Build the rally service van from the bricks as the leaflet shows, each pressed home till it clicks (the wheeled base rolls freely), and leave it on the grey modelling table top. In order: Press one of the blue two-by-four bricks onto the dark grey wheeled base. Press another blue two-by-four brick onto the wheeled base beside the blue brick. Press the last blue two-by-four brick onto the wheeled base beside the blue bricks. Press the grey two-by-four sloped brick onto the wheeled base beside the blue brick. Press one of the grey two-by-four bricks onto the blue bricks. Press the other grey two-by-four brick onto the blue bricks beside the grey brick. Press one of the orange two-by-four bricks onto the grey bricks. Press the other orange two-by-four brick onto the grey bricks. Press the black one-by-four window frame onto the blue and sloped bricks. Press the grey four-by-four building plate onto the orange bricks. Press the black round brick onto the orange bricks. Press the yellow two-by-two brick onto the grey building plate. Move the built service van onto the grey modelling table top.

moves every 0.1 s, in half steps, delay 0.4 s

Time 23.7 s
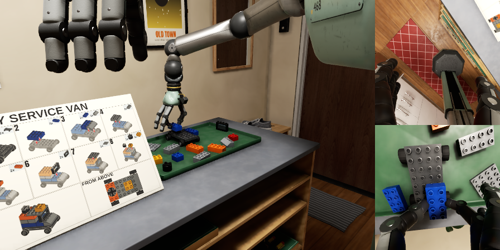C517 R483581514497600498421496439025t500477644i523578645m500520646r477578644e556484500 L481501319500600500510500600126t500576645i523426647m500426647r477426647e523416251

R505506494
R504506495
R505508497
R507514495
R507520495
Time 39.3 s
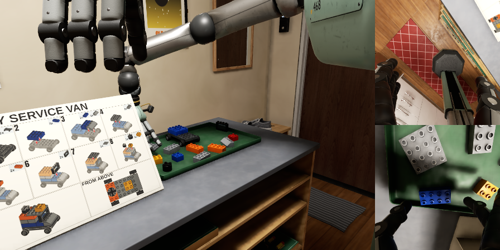C517 R449587474503600498579497439089t500446644i523600632m500552646r477600632e519487472 L481501319500600500510500600126t500576645i523426647m500426647r477426647e523416251

R513520487500500500500t500508500m500488500
R517514488t500506500m500489500
Rt500505500m500495500
Rm500494499r500503497
R518502484t500515498i500501499m500478495r500501499
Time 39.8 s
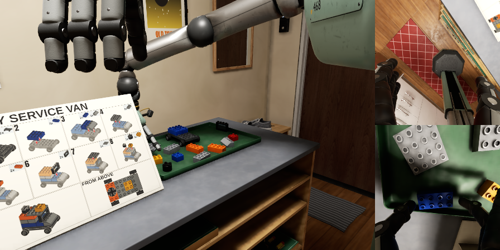C517 R449592474504600498579496439067t500456644i523599632m500540646r477599632e516490467 L481501319500600500510500600126t500576645i523426647m500426647r477426647e523416251

Rt500525495i500498502m500463488r500498502
R518498484t500529493i500495504m500459484r500495504
R517490483t500530493i500494504m500458484r500494504
R515466484i500494504r500494504
R519446489i500495504m500458484r500495504
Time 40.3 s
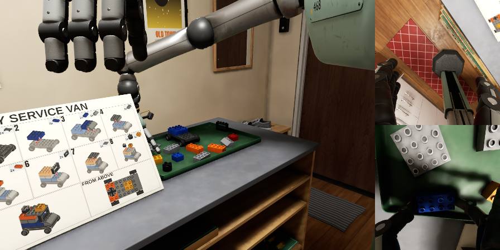C517 R449594474503600498578496438057t500459644i523597634m500535646r477598634e516490467 L481501319499600500510500600126t500576645i523426647m500426647r477426647e523416251

R539452506i500493504r500493504
R562468519498490499500e525480536
R581480537498468499500
R588482550500446500500i500495502r500495502
R592484559500432500500i500495503r500495503
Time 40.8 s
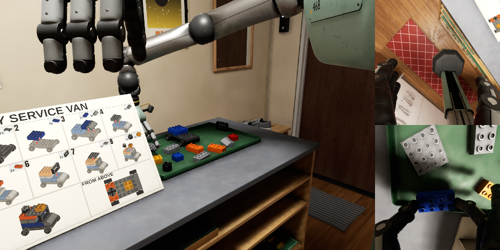C517 R451585477503600498578497438057t500460644i523589640m500534646r477589640e521486475 L481501319500600500510500600126t500576645i523426647m500426647r477426647e523416251

R589482559498424499500i500495503r500494503
R589482559500418497500i500495502
R590484557500416497500i500498501
R587486555501418498500
R579490551501424498500i500499500r500499500
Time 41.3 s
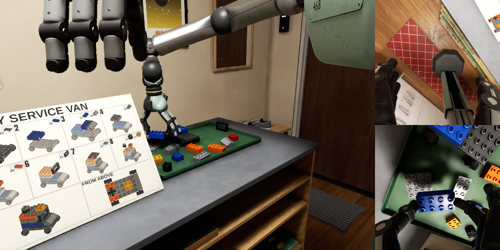C517 R473579491503600500599497484056t500460644i523581644m500534646r477581644e541478494 L482501319500600500510500600126t500576645i523426647m500426647r477426647e523416251

R556504535500440497500
R530516517500458497500
R512514502501478498500
R505506497
R504500495500498500500
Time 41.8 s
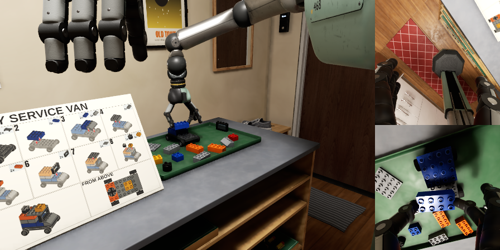C517 R494577506504600502585496553056t500460644i523577645m500534646r477577645e560473503 L482501319499600500510500600126t500576645i523426647m500426647r477426647e523416251

hold
hold
hold
hold
R501500498
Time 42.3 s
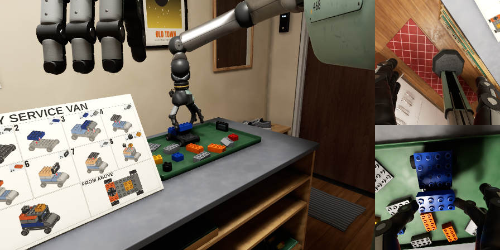C517 R495578507504600503578495562057t500460645i523577645m500534646r477577645e561473503 L481502319500600500510500600126t500576645i523426647m500426647r477426647e523416251

R502500501
hold
hold
R508506493500500503500
R509512492
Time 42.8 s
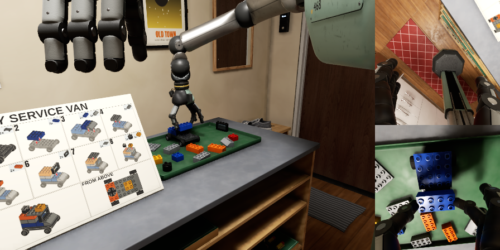C517 R494578507504600503579495562057t500460645i523577645m500534646r477577645e560473503 L481501319500600500510500600126t500576645i523426647m500426647r477426647e523416251

R507518495500502503500
R504520498
R503518500500500500500
R501514498
R503510497
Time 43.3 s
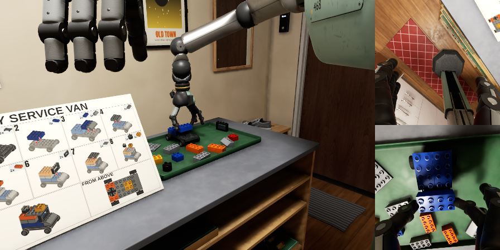C517 R495581507502600503579496561057t500460645i523577645m500534646r477577645e561474503 L481501319500600500510500600126t500576645i523426647m500426647r477426647e523416251

R504506495
R504506495
R504506495
R505512497
R504520498
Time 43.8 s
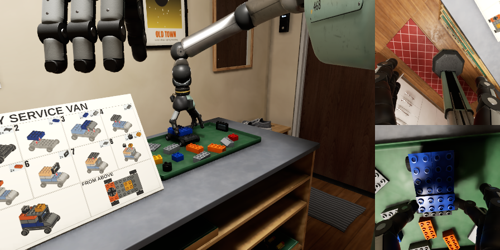C517 R495584507502600502579497561057t500460645i523577645m500534646r477577645e560475503 L481501319500600500510500600126t500576645i523426647m500426647r477426647e523416251

R505526497
R505530497
R505526497
R507524498
R507518498
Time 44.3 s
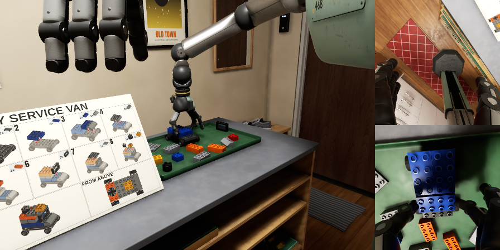C517 R495586507502600503579497561056t500460645i523577645m500535646r477577645e559476503 L482501319499600500510500600126t500576645i523426647m500426647r477426647e523416251

R507512498
R508510496
hold
hold
R508506496t500522496m500466490
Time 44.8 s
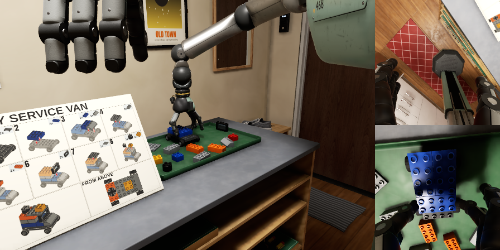C517 R494586507502600503579497561056t500461644i523577645m500535646r477577645e559476502 L481502319500600500510500600126t500576645i523426647m500426647r477426647e523416252

R508502496t500508499m500488498
R505502497t500500499m500500501
Rt500500499m500501500
R505500497t500499500
R505494497m500500499
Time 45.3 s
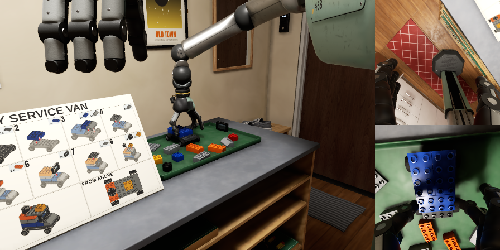C517 R495586507502600502579497561057t500460645i523577645m500535646r477577645e560476503 L481501319500600500510500600126t500576645i523426647m500426647r477426647e523416251

R505470497t500498501m500502500
R509448495500504500500t500490501i500509496m500509500r500508496
R530458488500528500500t500484501i500514493m500515500r500514492
R558480483498554499500i500514492m500514500r500514492
R579496479498572499500i500513491m500509500r500513492
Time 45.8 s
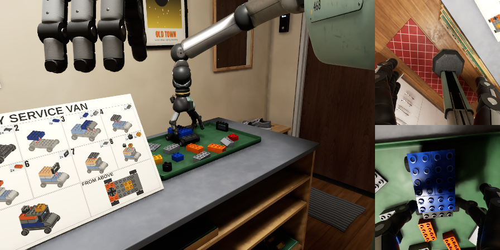C517 R495583507502600503579496561062t500457644i523577645m500537646r477577645e561475503 L481501319500600500510500600126t500576645i523426647m500426647r477426647e523416251

R590500478500584500500i500513491r500510493
R594502476500592500500t500499499r500508494
R595504474497598500500t500501499i500507495r500507494
R595506474497600500500t500502499r500505496
R593510475498598499500t500502500
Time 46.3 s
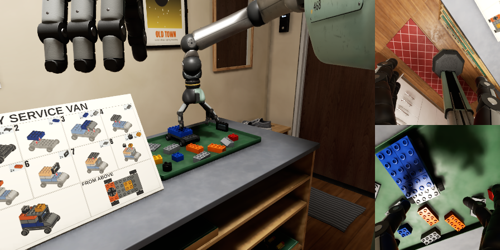C517 R510577504503600501599497514093t500442646i523595635m500552646r477595635e576472506 L481501319500600500510500600126t500576645i523426647m500426647r477426647e523416251

R576526479498594499500t500503500i500501499r500502499
R553540486500588500500t500502500
R530542491500576500500
R511534496499564502500
R503520497500538500500
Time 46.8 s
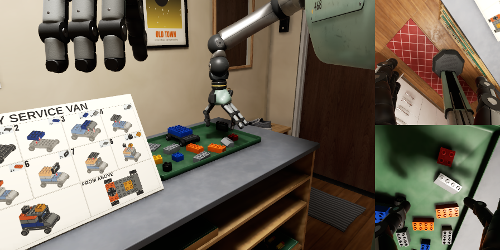C517 R534580498502600498570497429091t500444645i523602630m500553646r477602629e596467506 L482501319500600500510500600126t500576645i523426647m500426647r477426647e523416251

hold
hold
hold
R505508497t500503500m500496500
R508516496t500506500m500492500
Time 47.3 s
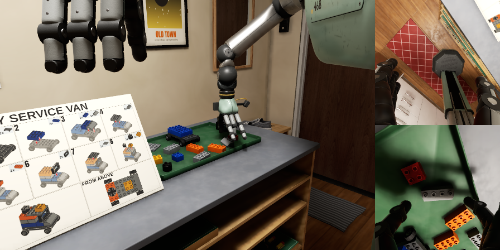C517 R537587497501600497530497405090t500445645i523602629m500553646r477603629e596467506 L481501319500600500510500600126t500576645i523426647m500426647r477426647e523416251

R508522496500500500500t500510500m500489500
R505526497t500510500m500488500
R504522495t500509500m500488500
R504514495m500488500
Rt500506500m500495500
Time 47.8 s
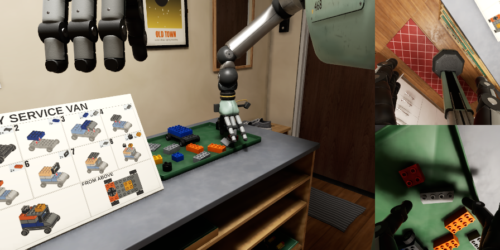C517 R539590497501600497530497405079t500449645i523602629m500546646r477603629e595468506 L481501319500600500510500600126t500576645i523426647m500426647r477426647e523416251

R503502497t500502500m500500501
Rt500508500i500498502m500483497r500499501
Rt500518497i500495504m500467490r500496504
R501498498t500527494i500494505m500456482r500493506
R501492498500496500500t500528494i500494505m500459483r500492506
R503478497500472500500t500530493i500494505m500458483r500493505
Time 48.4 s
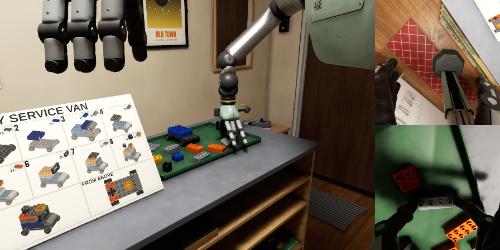C517 R539593496501600497531497405061t500457645i523602629m500536647r477603629e593469507 L481501319500600500510500600126t500576645i523426647m500426647r477426647e523416251

R500462497500446500500i500494505r500494505
R472454500500428500500i500493505r500493504
R442454505501416498500r500493504
R420464507501408498500r500493504
R410474509501404498500i500497501r500493504
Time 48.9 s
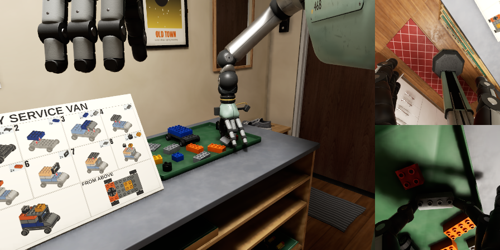C517 R538590496501600497544497410057t500458645i523595636m500532646r477593637e595467506 L481501319500600500510500600126t500576645i523426647m500426647r477426647e523416251

R407478510501402498500i500497502r500493504
R411478508501404498500i500496502
R417482505501406498500i500495503e400518486
R425488504503410500500i500497501r500498501
R451500504503424500500i500497501
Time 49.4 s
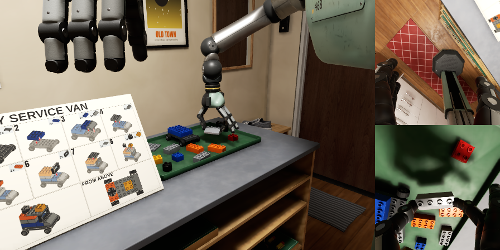C517 R519580499504600499596496474056t500458645i523587641m500532646r477584642e580472507 L481501319500600500510500600126t500576645i523426647m500426647r477426647e523416251

R479516501503436500500
R496514499502462501500i500496502r500499500
hold
hold
R503500497500500500500
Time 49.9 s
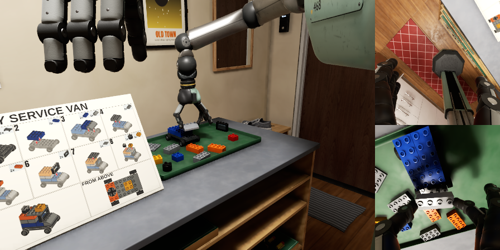C517 R500577501505600503585495553056t500458645i523582643m500532646r477579645e565475504 L481501319500600500510500600126t500576645i523426647m500426647r477426647e523416251

hold
hold
R506506499500498503500
R507510501498496506500
R507516501
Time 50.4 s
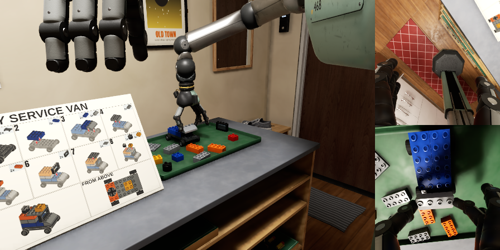C517 R499579502504600504579495562056t500458645i523579645m500532646r477578645e565475504 L482501319499600500510500600126t500576645i523426647m500426647r477426647e523416251

R506520499
R503520500
R501514498
R503510497
R503506497
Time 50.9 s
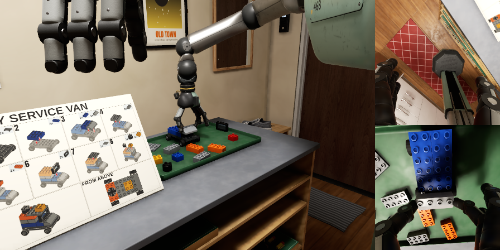C517 R500581502501600502578497563056t500458645i523579645m500532646r477578645e566476504 L482501319499600500510500600126t500576645i523426647m500426647r477426647e523416251

R503506497
R503508497
R505512497
R505520497
R504526498
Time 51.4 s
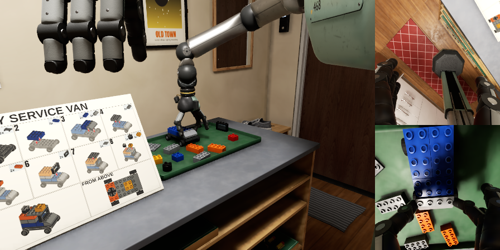C517 R499585503501600502578497563056t500458645i523579645m500532646r477578645e565477504 L481501319500600500510500600126t500576645i523426647m500426647r477426647e523416251

R505530497
R505526497
hold
R507518498
R508512496
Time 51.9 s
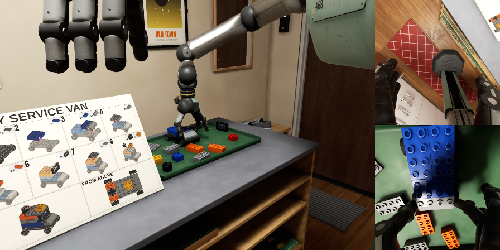C517 R499586503500600503578498563056t500459644i523579645m500533646r477578645e565477504 L482501319499600500510500600126t500576645i523426647m500426647r477426647e523416251

R508512496
hold
R508512496
hold
hold
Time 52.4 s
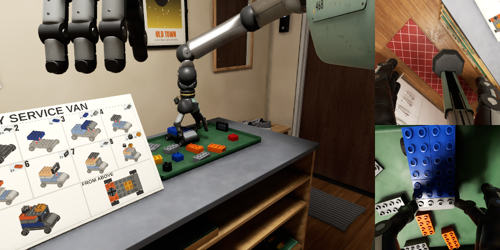C517 R499586503501600503578498563056t500459644i523579645m500533646r477578645e565477504 L481502319500600500510500600126t500576645i523426647m500426647r477426647e523416252

hold
hold
hold
R507506498t500524496i500499500m500462487r500499500
R507502498t500510499m500483497
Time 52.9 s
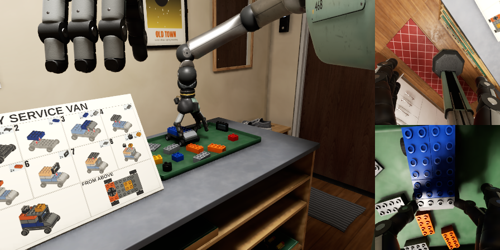C517 R499586503501600503578498563056t500459644i523579645m500533646r477578645e565477504 L482501319499600500510500600126t500576645i523426647m500426647r477426647e523416251

R505502497t500501500i500501500m500500501r500501500
Rt500500499i500501500m500501500r500501500
R507502495
R507498495t500499500m500500499
R505480497500506500500t500498500m500501500
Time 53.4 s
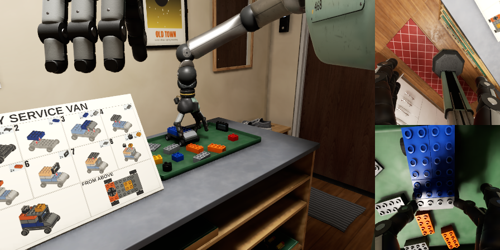C517 R499586503501600502578498563058t500458644i523578645m500533646r477577645e565477504 L481501319500600500510500600126t500576645i523426647m500426647r477426647e523416251

R499462492500518500500t500494500i500505497m500507500r500505497
R478460470500544500500t500493500i500513493m500511500r500514492
R458468443498570499500t500496501i500517489m500509500
R445484428498588499500t500499501i500516489m500505500r500513492
R441500424498598499500t500502501i500510492r500511492
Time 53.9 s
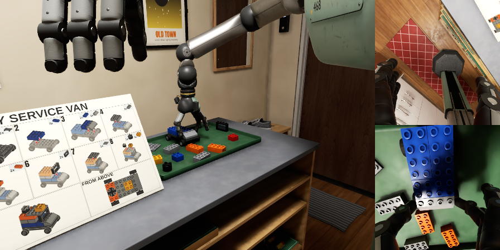C517 R499583503501600502580497560063t500456644i523579645m500536646r477579645e566476504 L481501319500600500510500600126t500576645i523426647m500426647r477426647e523416251

R452522435498598499500i500509493r500510492e421530464
R465538451498594499500t500502500i500506495e431530465
R483540473500578500500
R500534490500556500500i500502498r500502498
R505520497500532500500
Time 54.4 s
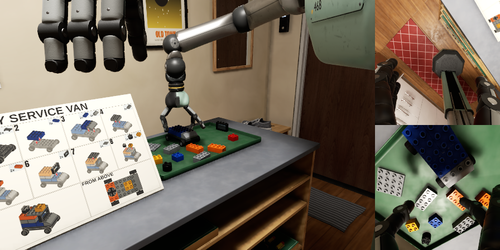C517 R486578487503600500599497489076t500451645i523596635m500546646r477597634e552480499 L481502319500600500510500600126t500576645i523426647m500426647r477426647e523416251

hold
R503500497i500501499
hold
Rt500501500m500498500
R503502497t500504500m500494500
